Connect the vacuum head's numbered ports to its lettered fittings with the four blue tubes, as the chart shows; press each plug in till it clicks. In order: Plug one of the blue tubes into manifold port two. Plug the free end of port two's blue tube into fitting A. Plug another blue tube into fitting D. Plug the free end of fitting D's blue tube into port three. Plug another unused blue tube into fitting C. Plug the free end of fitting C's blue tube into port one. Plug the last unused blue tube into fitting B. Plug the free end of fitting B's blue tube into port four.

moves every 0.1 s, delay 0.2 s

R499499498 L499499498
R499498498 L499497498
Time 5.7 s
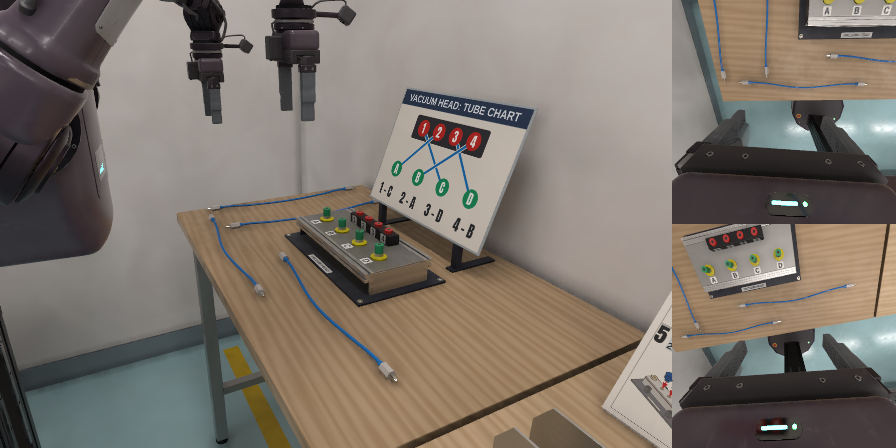C521 R487528455500600500536500407110e468461381 L434541524500600500536500407110e360468514

R499493498e500494503 L499493499e502493501
R499487498e501487502 L499487499e502486501
R499481498e501482502 L499481498e502481501
R499477498e499480503 L499476498e503478500
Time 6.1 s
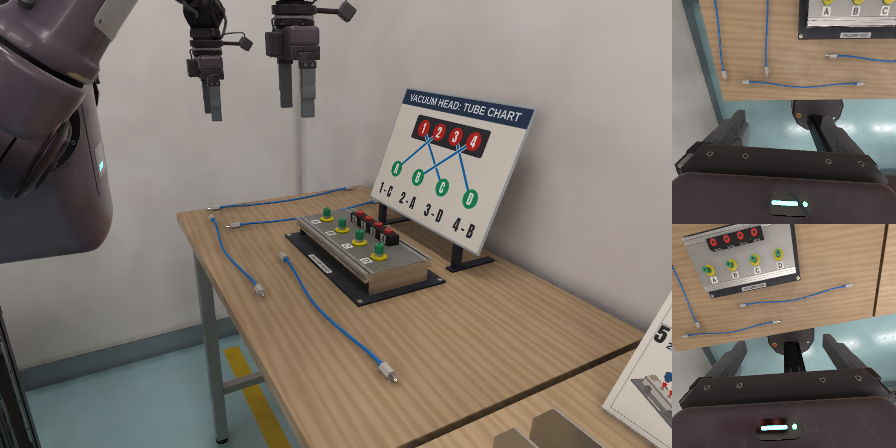C521 R487526455500600500536500407110e467460381 L434539525500600500536500407110e360467514

R499472499e496478504 L500472498e503476498
R499475499e497479504 L499475498e503477499
R499479498e499480503 L499478499e502479500
R499481498e500481502 L499479499e502480501
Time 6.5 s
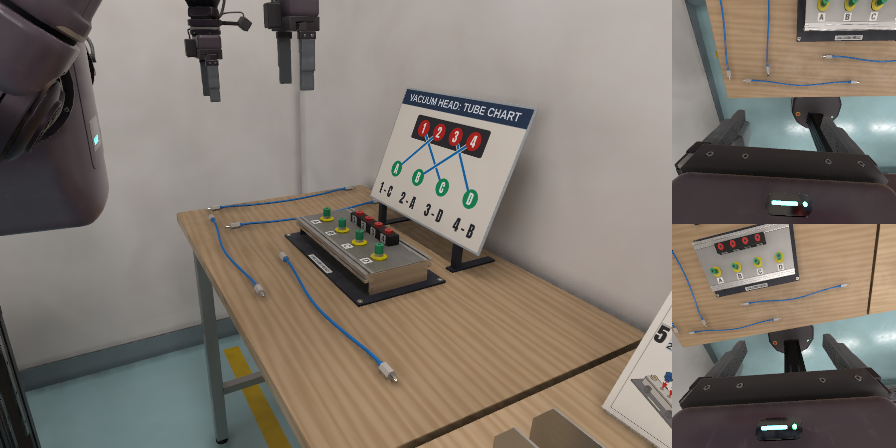C521 R487515455500600500536500407110e467451381 L434528524500600500536500407110e360458513

R500480498e500481502 L499479499e502479500
R500479498e500481502 L499479498e502479500
R499479498e500481503 L499479498e502480501
R499480498e500481503 L499480498e503480501
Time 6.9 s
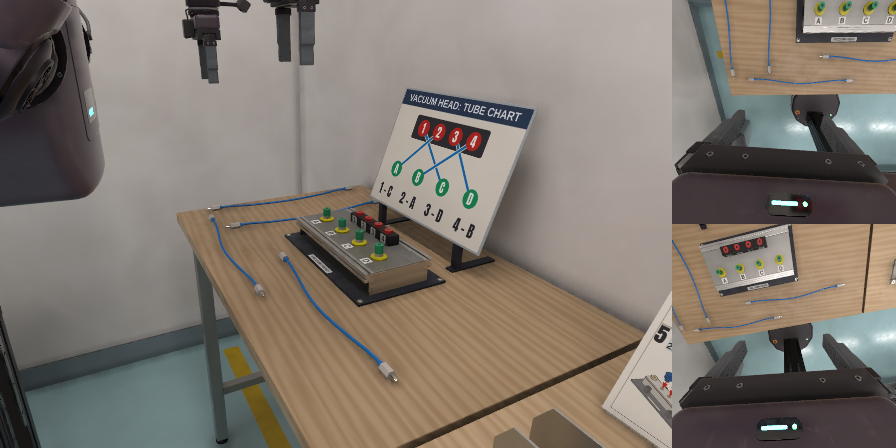C521 R487506455500600500536500407110e467441381 L434519525500600500536500407110e360448513

R499481498e501481502 L499481499e503480501
R499480498e500481503 L499480499e503479501
R499479499e500481503 L500479498e503479500
R499479499e499481503 L499478498e502479500
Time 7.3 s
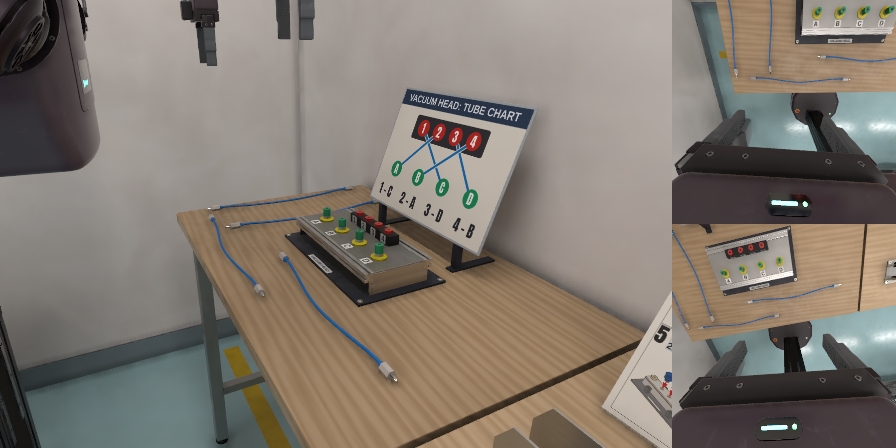C521 R487496454500600500536500407110e467430381 L434509525500600500536500407110e360437513

R499482498e501482502 L499481498e502481502
R499487498e504484501 L499487498e502483504
R499494498 L499494498
hold
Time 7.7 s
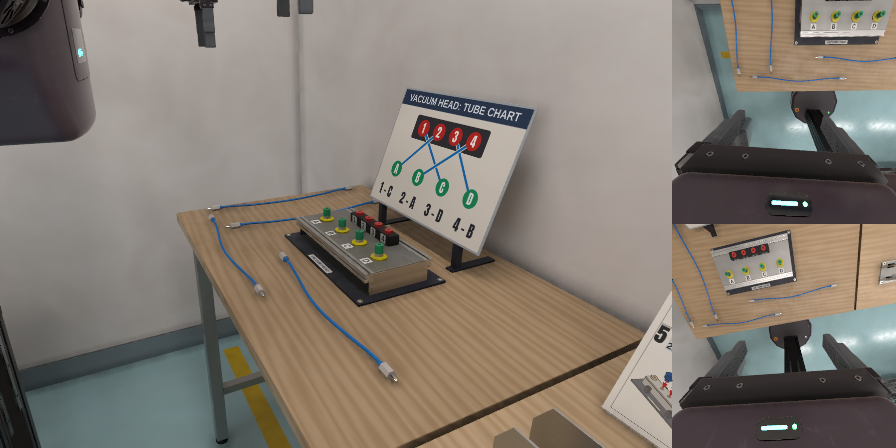C521 R487489455500600500536500407110e467423381 L434502524500600500536500407110e360430513

hold
hold
hold
hold
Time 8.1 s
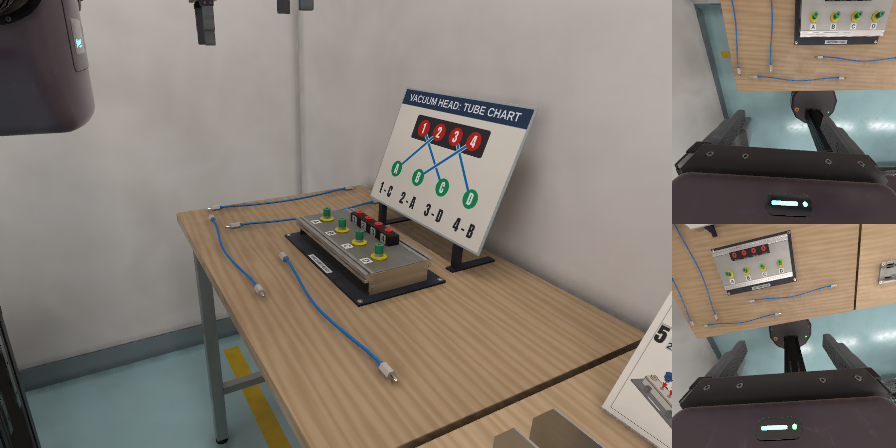C521 R487488455500600500536500407110e468421381 L434502525500600500536500407110e360428514

B502504501
B506513505
B511524509
B515534513
B518541516
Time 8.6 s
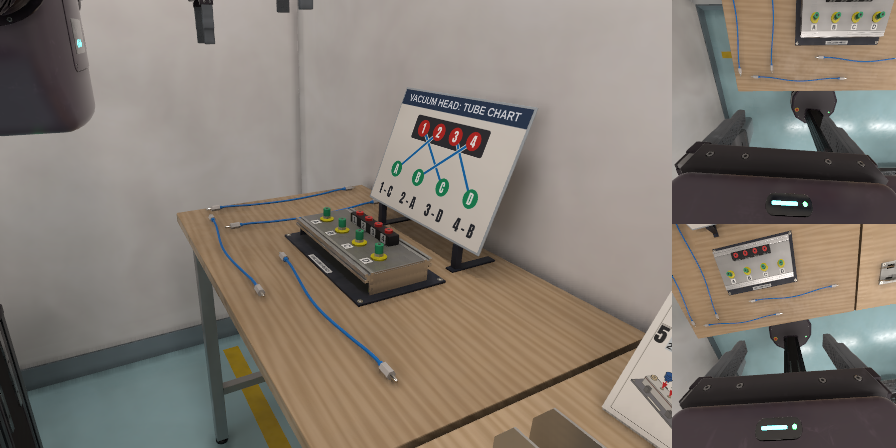C521 R487488458500600500537500407110e468421389 L433501527500600500537500407110e358428520

B519546518
B520546517
B519543516
B516537514
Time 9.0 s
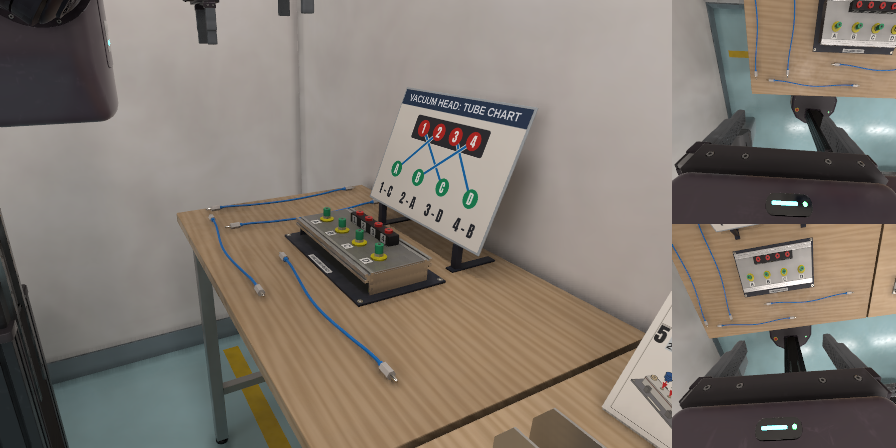C521 R485489482500600500541500409110e469421408 L429502549500600500541500409110e355428534

B512528511
B507518507
B503507503
hold
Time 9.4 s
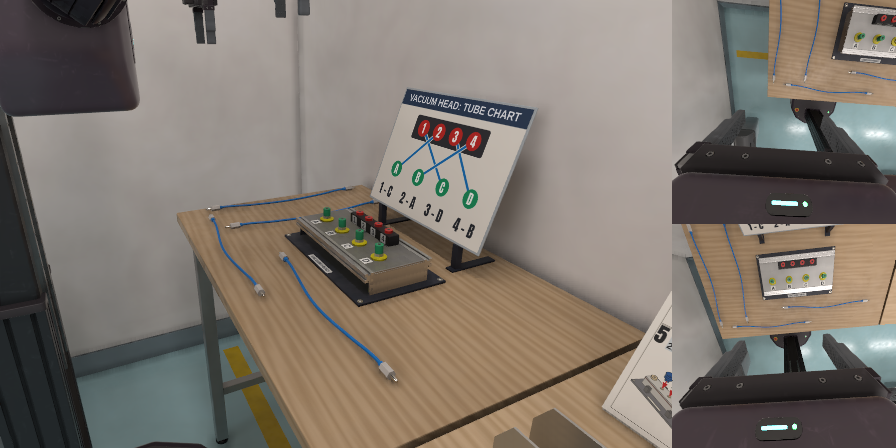C521 R482488505500600499545499411110e470421428 L423502569500600499545499411110e349428550

hold
hold
hold
hold
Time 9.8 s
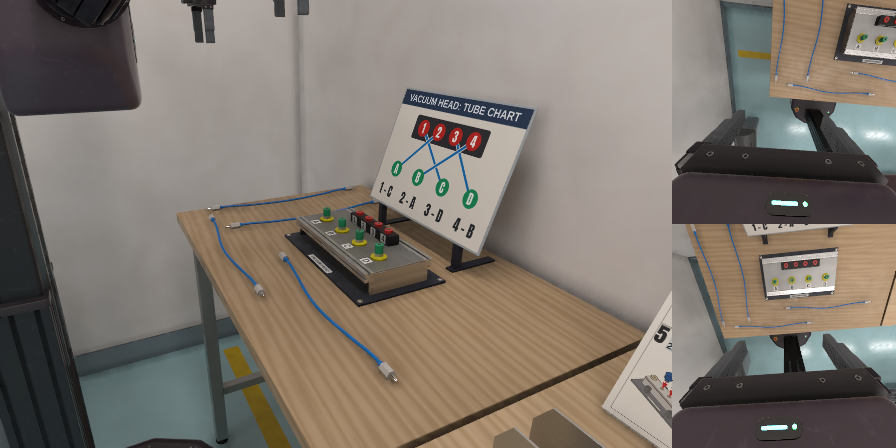C521 R482488505500600500546500411110e470421430 L422501569500600500546500411110e349428552

hold
hold
hold
hold
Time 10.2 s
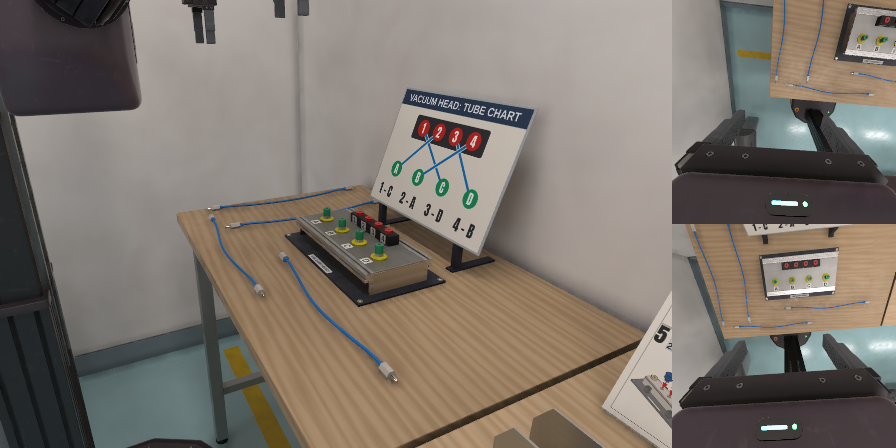C521 R482488507500600499546499411110e470421431 L422502571500600499546499411110e349428552

hold
R499500499 L499500500
L498502502499499499500
L498504503498497498500
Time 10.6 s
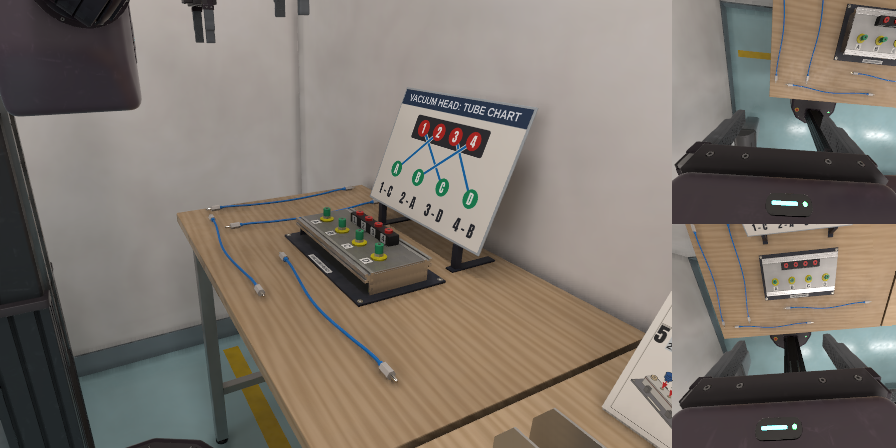C521 R482488506500600500546500411110e470421431 L422501570500600500546500411110e349428552

L498505504497496497500
L497506505496496496500
L497509505495495495500
L498513506494494495500
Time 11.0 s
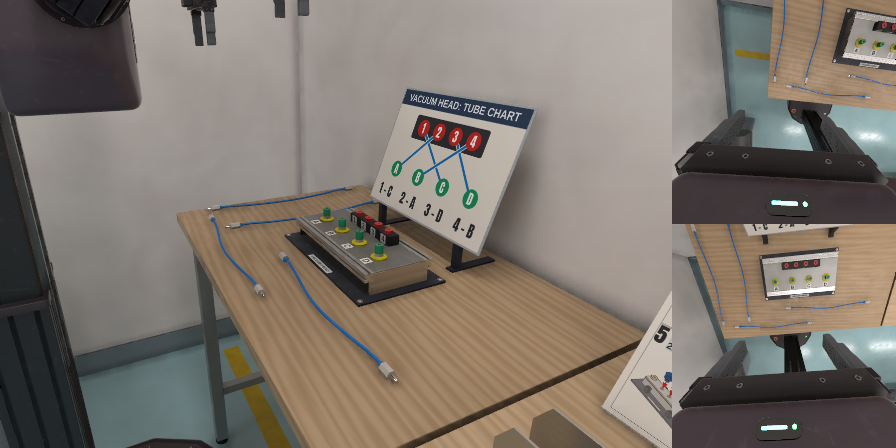C521 R482488506500600500546500411110e470421431 L421504572504600496549495413110e346433555

L499516507493493495500
L500520506492493494500
L501524504491493494500
L503528502490493494500
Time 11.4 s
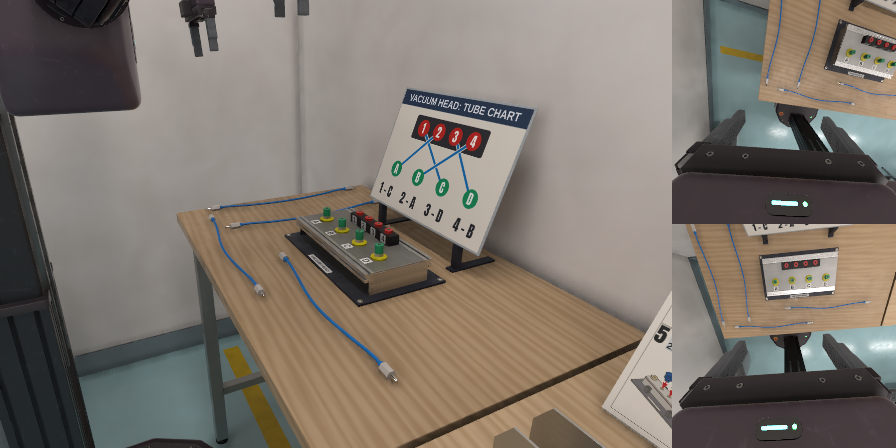C521 R482488506500600500546500411110e470421431 L421509575511599488556484419110e342440558

L506531498489494495500e498535516
L510534494488495495500e502538517
L514537490488496496500e505540517
L516540484488497497500e510541516
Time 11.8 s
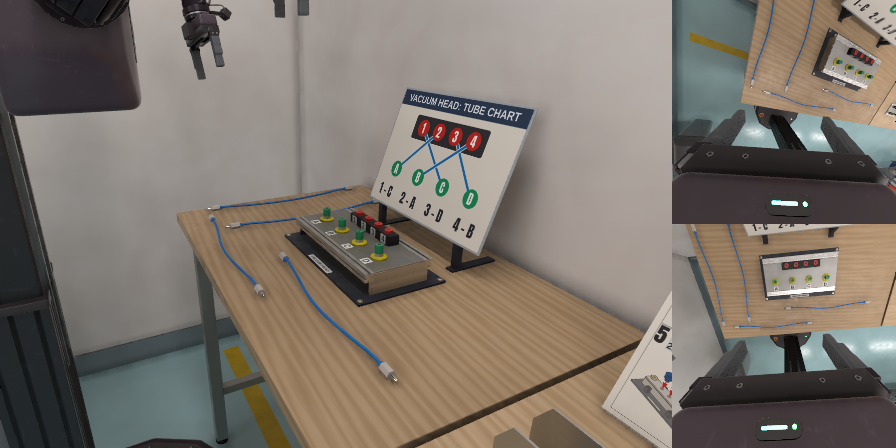C521 R482488506500600500546500411110e470421431 L423524577523593472562464430110e339457565

L519541478488499499500e514541517
L519541472487500501500e521539516
L517540465485501503500e525538514
L515540460486503505500e529538512
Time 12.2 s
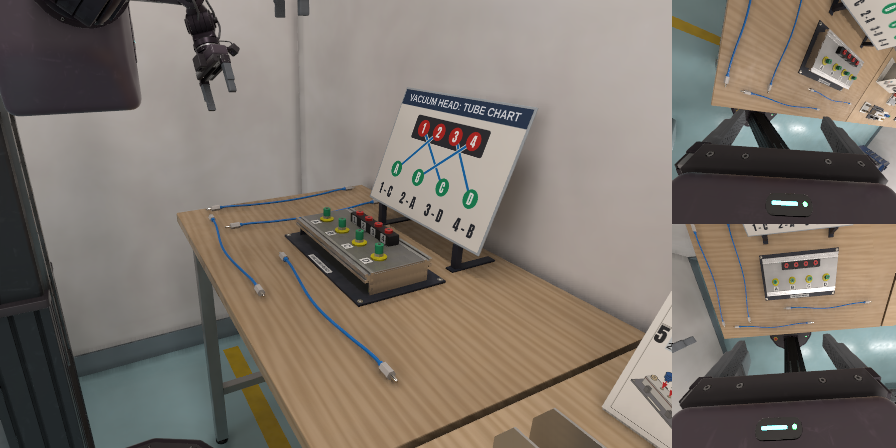C521 R482488506500600500546500411110e470421431 L431542570527585455562449441110e345474572

L515538458487505506500e535532511
L514534457489507507500e540528509
L511532457492509508500e543522507
L506532458494510509500e544519504
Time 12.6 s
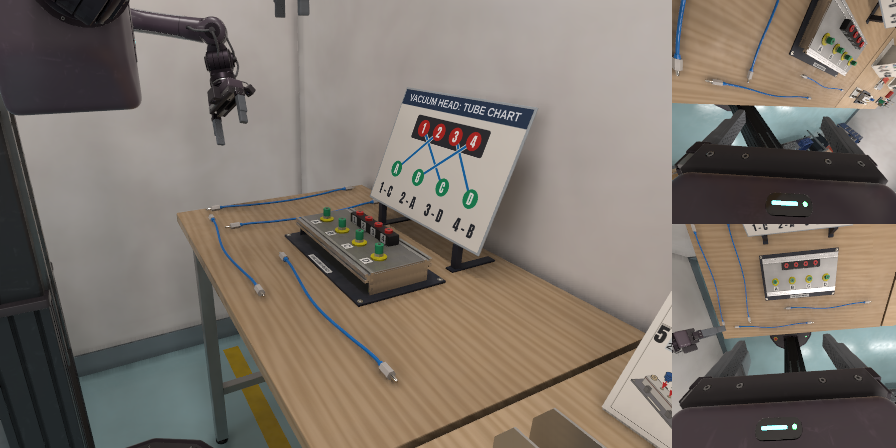C521 R482488506500600500546500411110e470421431 L438558555520576438564442449110e355486576

L504528463497510510500e546514502
L501526467500511510500e547509500
L499524473502511510500e545504497
L496522480504511510500e545500495
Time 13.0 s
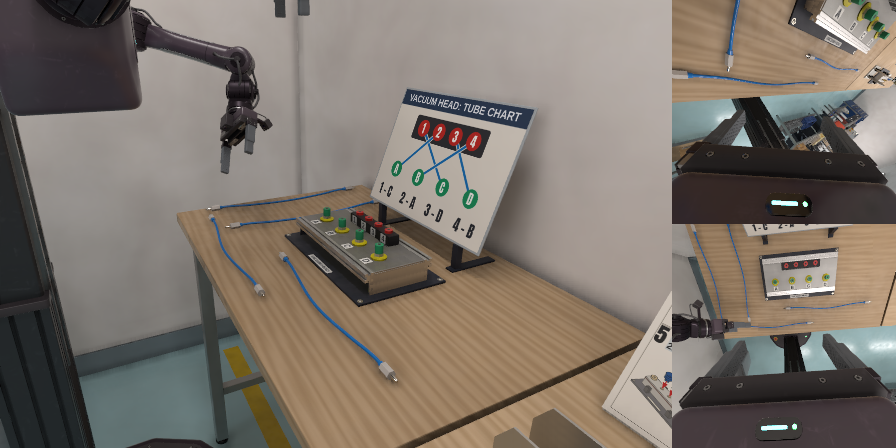C521 R482488506500600500546500411110e470421431 L442572537499570429564446445110e374494578

L494520488507511509500e543496494
L494517495509511508500e541493492
L494515502510510508500e538491490
L495512508510509507500e535488489
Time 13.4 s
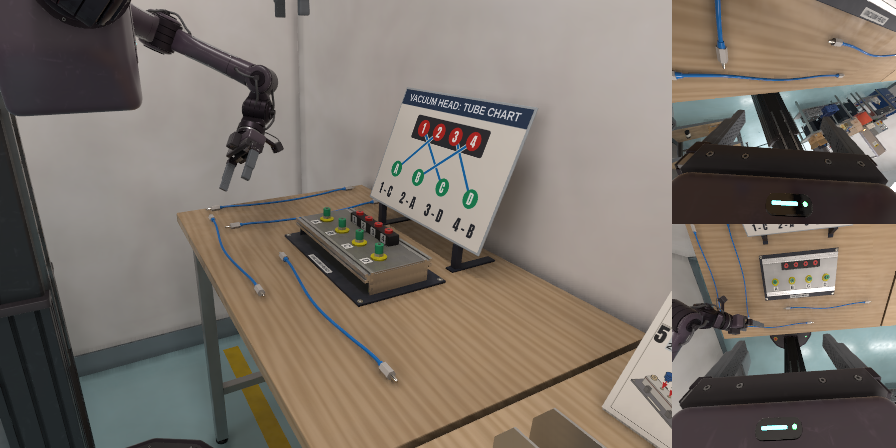C521 R482488506500600500546500411110e470421431 L441584529474573437560461430110e397493576

L496509512511509506500e534489489
L497506515511508505500e529490489
L498504517511507504500e525490489
L499502517510506503500e523488489
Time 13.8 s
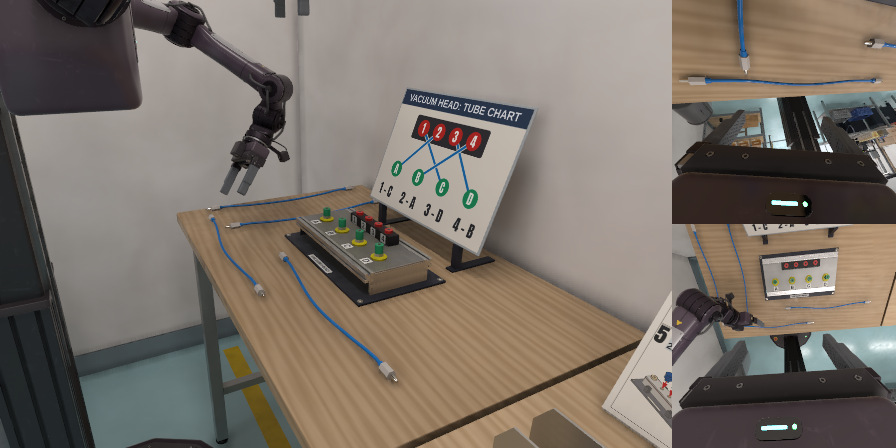C521 R482488506500600500546500411110e470421431 L439589533458578454552479417110e410488572

L500501516509504503500e520489489
L501499514508504502500e517493491
L501498512507503502500e514496492
L500498509505502501500e510495494
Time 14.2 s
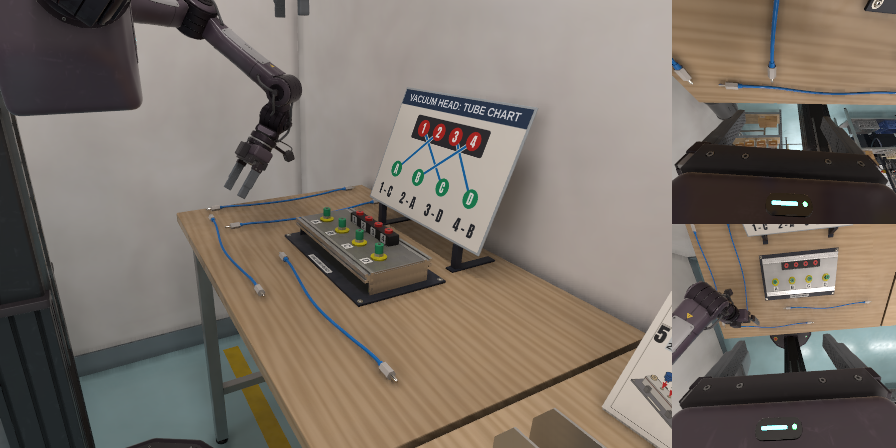C521 R482488506500600500546500411110e470421431 L439590540451581467546492412110e417484569

L499499504
L499499501501501500500
L499499499
hold
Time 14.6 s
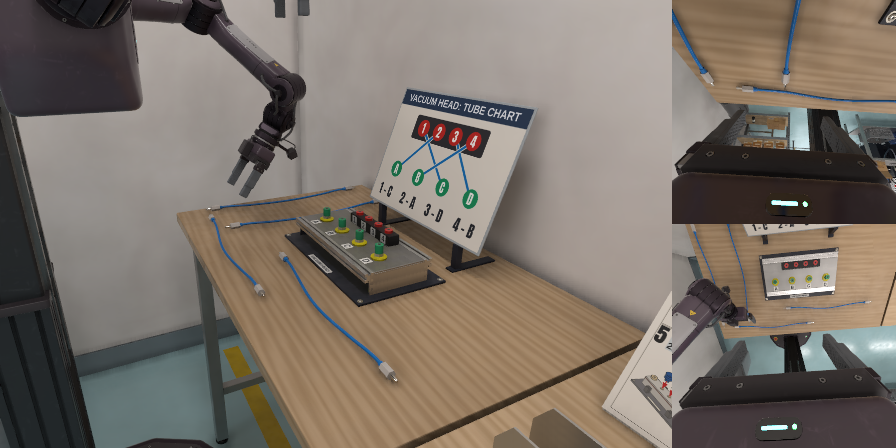C521 R482488506500600500546500411110e469421431 L439590545448582475543499410110e420482567

hold
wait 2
L499498497
L498498497
hold
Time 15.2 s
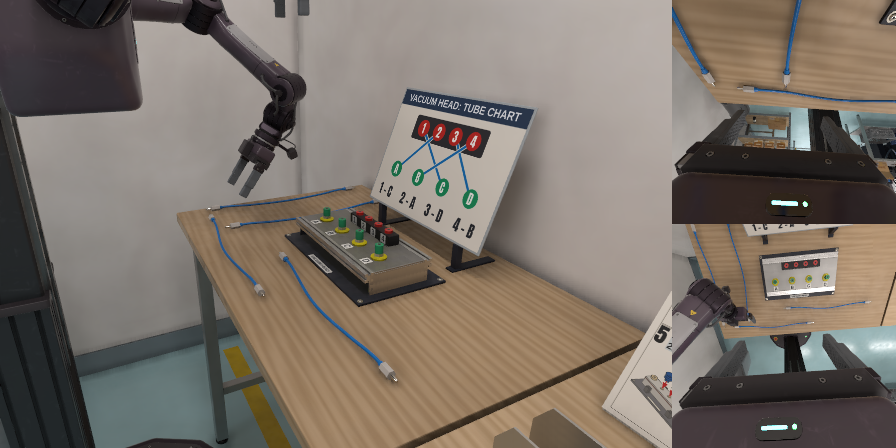C521 R482488506500600500546500411110e470421431 L439590545448582475543500410110e420482567

hold
R501506492499498500460e501499499 L500505499500499501460
R504514484497495501460e501497493 L500511499499499502460
R508526473496490502460e503497487 L500520498498499504460
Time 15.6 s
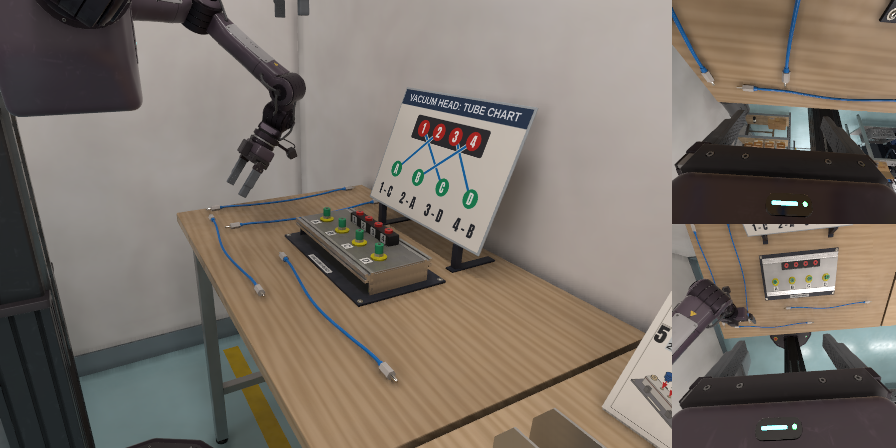C521 R482488506500600500546500411110e470421431 L439590545448582475543500410110e420482567

R511536463494486502500e510501485 L501525498498498505460
R513541458493485503460e515507487 L501521499499498504460
R514544456492484503460e516509489 L500514499499499502460
R513544456492484503460e515510492 L498507499499499501468
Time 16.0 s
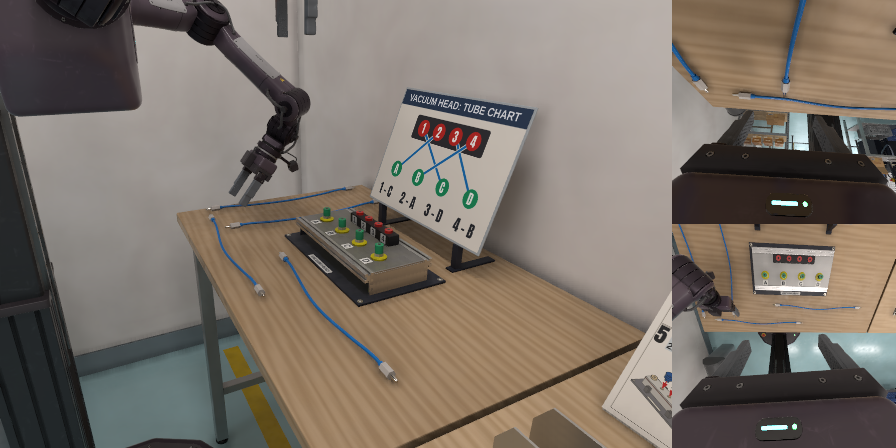C521 R485499496498600492558495419091e472420425 L439598545444578472545500411079e426489562

R512543457492484503470e515512494
R512543457492483502500e517515497
R513543457492483502500e516515499
R514544456492484502500e513514502
